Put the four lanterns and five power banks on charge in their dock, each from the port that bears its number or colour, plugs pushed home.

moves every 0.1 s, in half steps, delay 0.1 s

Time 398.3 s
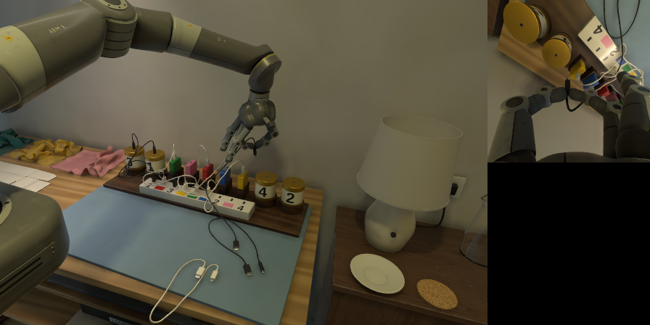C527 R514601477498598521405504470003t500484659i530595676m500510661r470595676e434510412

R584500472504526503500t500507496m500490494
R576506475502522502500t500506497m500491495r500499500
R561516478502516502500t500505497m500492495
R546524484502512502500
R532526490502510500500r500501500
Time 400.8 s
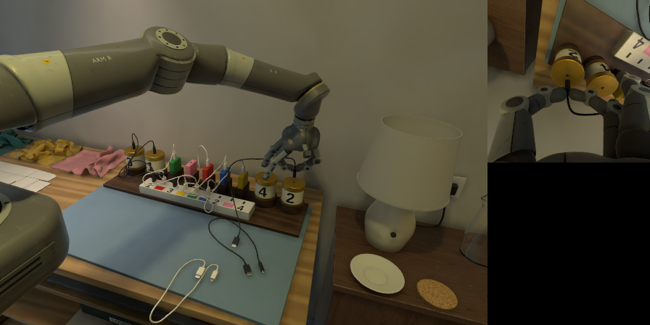C527 R545615467500597524400500500003t500484659i530594676m500510661r470595676e461525404

R500506498r500500499
R500506500
R500506500m500487492r500499501
Rt500508495
hold
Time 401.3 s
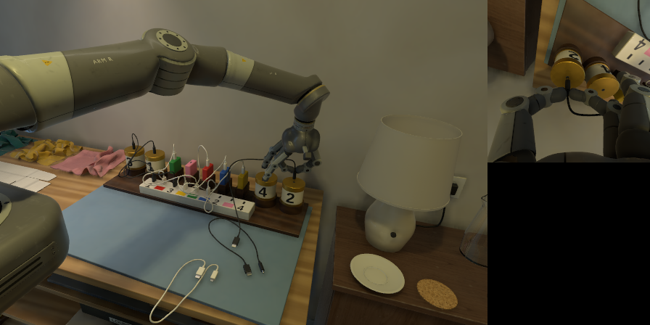C527 R545617467500597524400500500003t500484659i530595676m500510661r470595676e461525404

hold
R500500500
R500502500
R500504500
R500504500
hold
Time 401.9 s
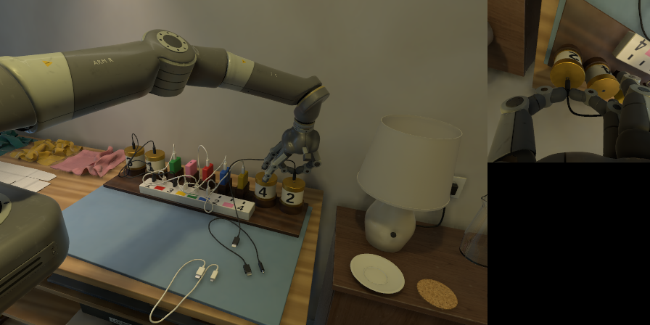C527 R545617467500597524400500500003t500484659i530595676m500510661r470594677e462526404

R500502500
R500504498
R501504496
R501506496t500509495m500486492
R500508498t500510494m500484490
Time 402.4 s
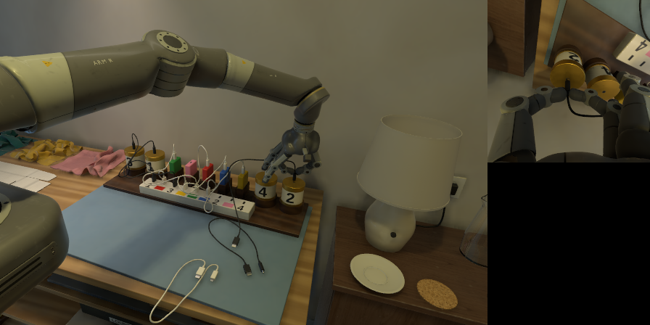C527 R545618467500597524400500500003t500484659i530595676m500510661r470594677e462526404

Rt500512493m500482489
Rt500513492m500479487
Rt500514491m500477485
Rt500516490m500475483
R500506498t500518488m500472480r500501499
R500510498498500500500t500523484m500466472
R500514500496500499500t500524483m500465471
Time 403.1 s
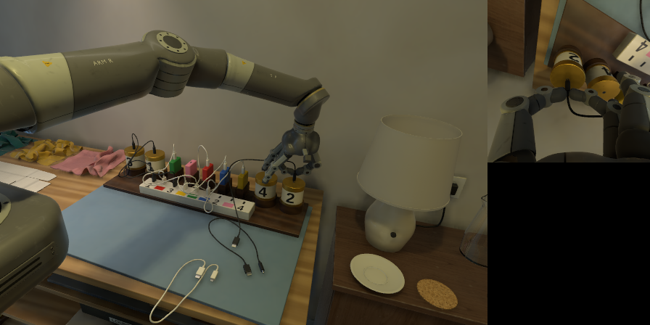C527 R545618466500597524400500500003t500484659i530595676m500510661r470594677e462526404

R500518500494500501500
R500522498
R500526498496500501500
R498524500494500501500m500464470r500499501
R498520500
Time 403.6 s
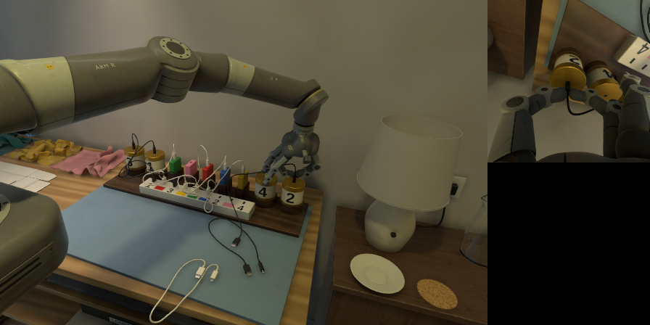C527 R546620466500598521400500500003t500485659i530595676m500511661r470595676e463529403

R498522500
R498524502
hold
hold
R498526500
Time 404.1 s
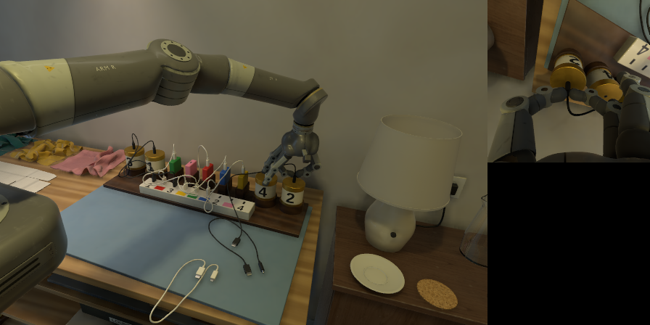C527 R545620466501598520400501500003t500485659i530595676m500511661r470594677e464530402

R498526498
R499524496
hold
hold
R498518498t500521485i500503499m500467475r500503498
R498512498t500510492i500514492m500483487r500515492
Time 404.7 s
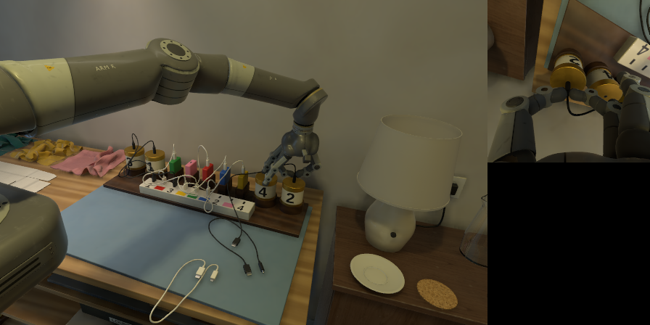C527 R545620466501598520400501500003t500485659i530595676m500511661r470594677e463530403

R498506500t500497498i500517491m500503497r500522487
R498498498t500492499i500520487m500511499r500525483
R498488487t500491501i500517488m500513501r500518487
R498478475t500493501i500512490m500510502r500510492
R497474469t500497501i500507494m500503501
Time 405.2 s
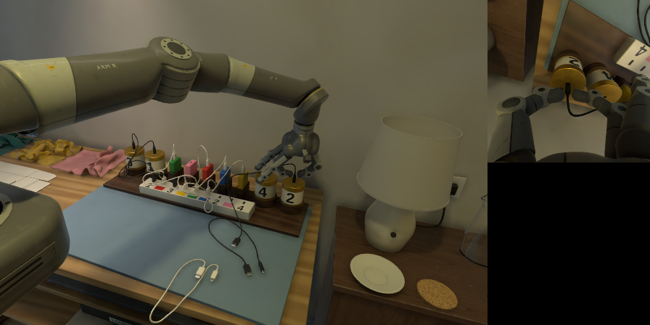C527 R545619465500598519400500500016t500479657i530617663m500518659r470621660e463528403

R499470471e480472509
R499470482i500505496e487480506
R500474490t500501500
R501486496i500503497
hold
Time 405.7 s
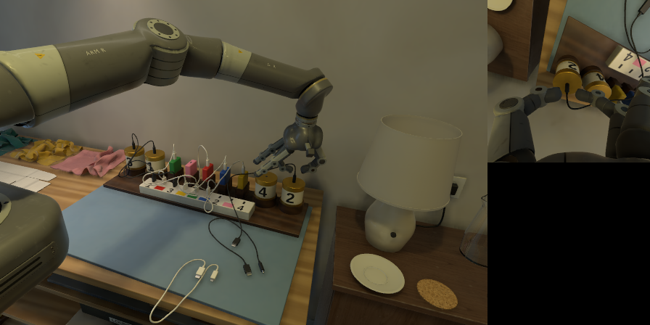C527 R545612459500598519400500500022t500476658i530624657m500522660r470624657e458520405

hold
R500500500
hold
hold
hold
R493486495
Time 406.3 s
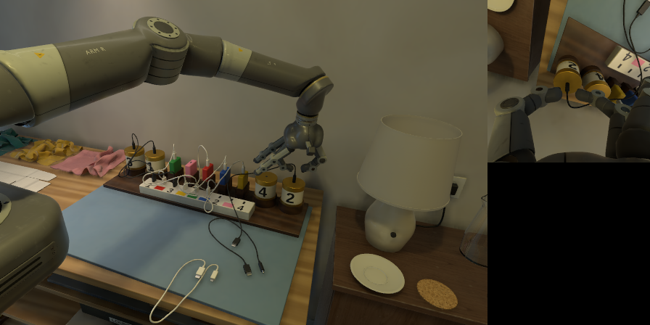C527 R545611459500598519400500500021t500477658i530625657m500522660r470624657e458520405

R482470489498502502500
R461460477493504503500
R445460466487506506500
R430468459480510511500
R422480449473514513500
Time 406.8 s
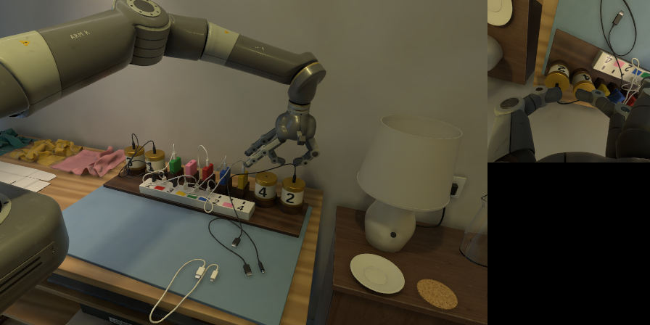C527 R536602453497599513400497504021t500477658i530625657m500521660r470624657e450512407

R416492446469514513500
R414500446467516514500
R416514448463516514500
R423532452461516513500
R436558460463516512500
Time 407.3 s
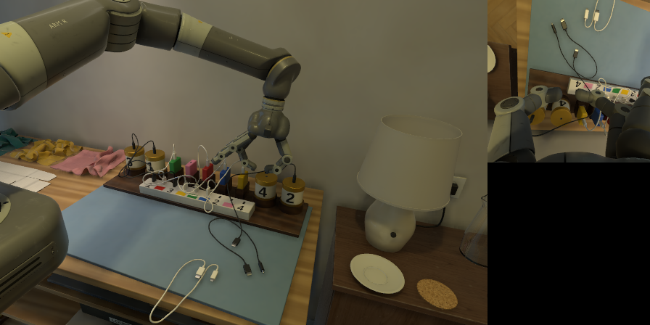C527 R512603437486598485403489521021t500477658i530625657m500521660r470624657e436506411

R452580471464516510500
R473596483466514508500
R489602494470512507500
R494600497477510506500
R494594497483508505500
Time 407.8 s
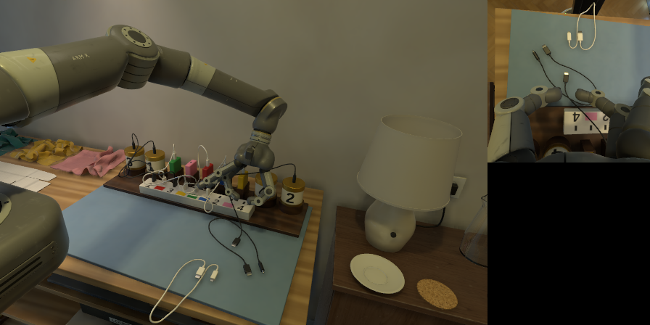C527 R503626431475587458408492537021t500477658i530625657m500521660r470624657e441525413

R494576497
R496556497
R498534500
R498520500
hold
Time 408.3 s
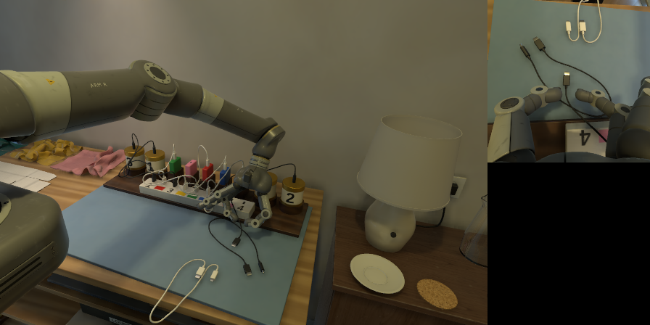C527 R502643431473584454409492540021t500477658i530625657m500521660r470624657e449541410

R500502500
hold
hold
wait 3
R499512496
R496526489
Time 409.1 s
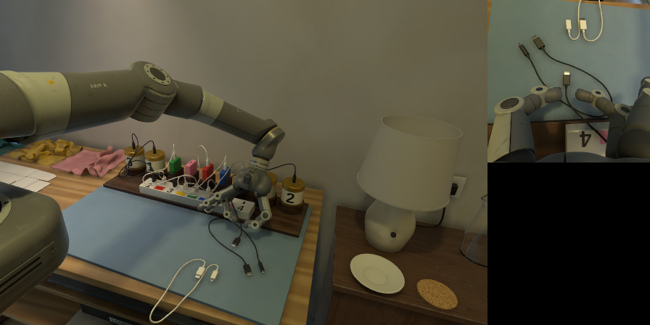C527 R502643431473585454409492540021t500477658i530625657m500521660r470624657e449541410

R494532487
R496530489
R497526493
R498522498
R500516500
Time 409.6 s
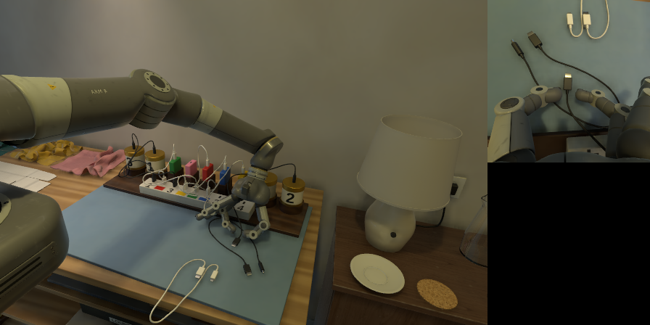C527 R501651428473585454409492540021t500477658i530625657m500521660r470624657e449546409

R500512500
R500508498
hold
Rt500499500
hold
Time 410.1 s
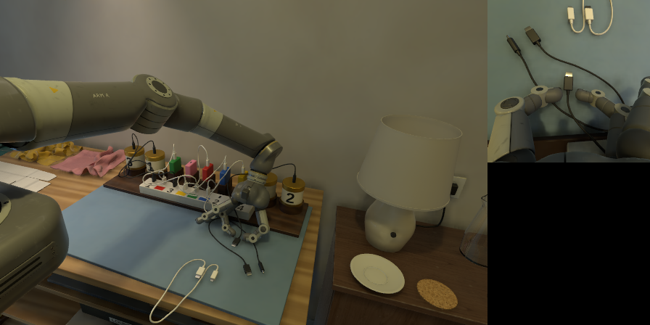C527 R501654428473585454409492540021t500477657i530625657m500521660r470625657e449548409

hold
R498498500509502496500e469484515
R498496498518502491500
R497492495522502490500t500499501
R499490496522500490500
hold
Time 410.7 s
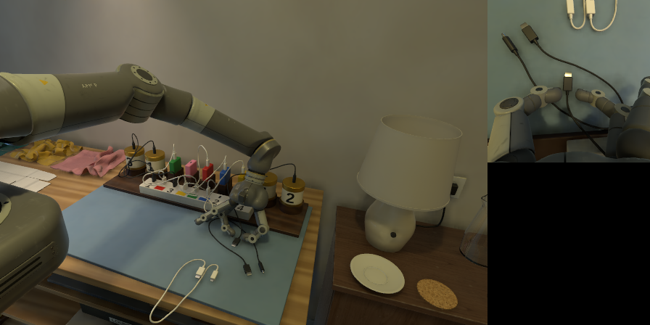C527 R500653428477591465409492540022t500477658i530625657m500521660r470625657e440542413

R500498498502500498500
hold
hold
R500500500
hold
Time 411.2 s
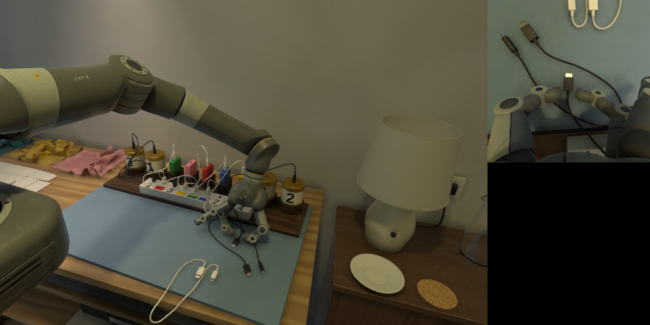C527 R501652427479593470409493540022t500476658i530625657m500521660r470625657e436539414

hold
hold
Rt500504500m500496500
Rt500505500m500495500
Rt500505500m500495500
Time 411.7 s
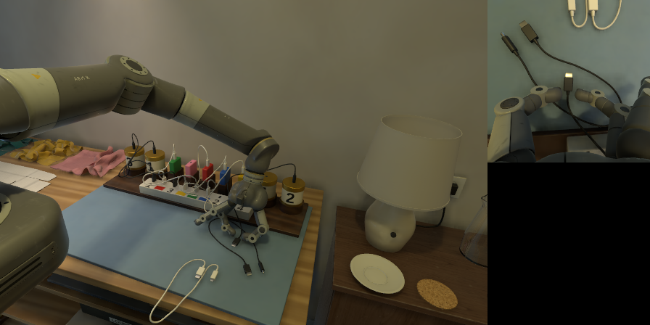C527 R501653427479593469409493540019t500478658i530625657m500520660r470625657e437539414

Rt500504500m500495500
Rt500503500m500495500
Rt500503500m500495500
Rt500504500m500495500
Rt500504500m500495500
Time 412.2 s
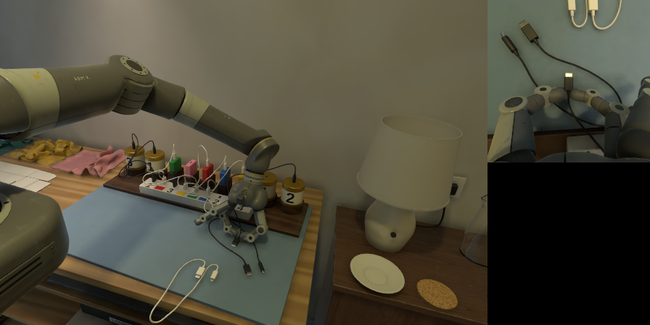C527 R501653427479593469409493540006t500483658i530625657m500512660r470625657e437539414

Rt500504500m500495500
Rt500501499m500498499
Rt500502498i500495504m500496497r500496504
Rt500504497i500493506m500494496r500493506
Rt500505498i500493506m500493497r500493506
